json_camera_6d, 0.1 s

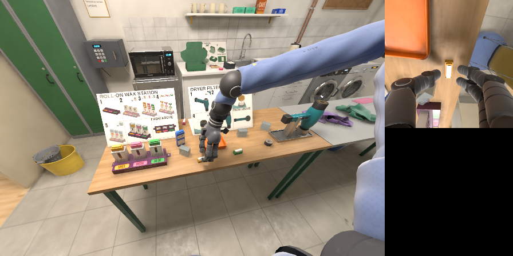R 58 129 644, -22 82 53, 27 57 -77, 35, tips 0 -29 176, 15 28 178, -15 29 178. Base. Head -8 39. Camera 559, 0 -78 -63
{"arm": {"position": [0.058, 0.129, 0.644], "rotation": [0.939, 0.024, 0.343, 0.268, 0.575, -0.773], "gripper": 0.035, "thumb": [0.000, -0.029, 0.176], "index": [0.015, 0.028, 0.178], "middle": [-0.015, 0.029, 0.178]}, "base": [0.000, 0.000, 0.000], "head": [-0.146, 0.678]}

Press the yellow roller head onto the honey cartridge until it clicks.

{"arm": {"position": [0.055, 0.145, 0.655], "rotation": [0.939, 0.024, 0.344, 0.269, 0.574, -0.773], "gripper": 0.032, "thumb": [0.000, -0.027, 0.176], "index": [0.015, 0.025, 0.178], "middle": [-0.015, 0.026, 0.178]}, "base": [0.000, 0.000, 0.000], "head": [-0.145, 0.678]}
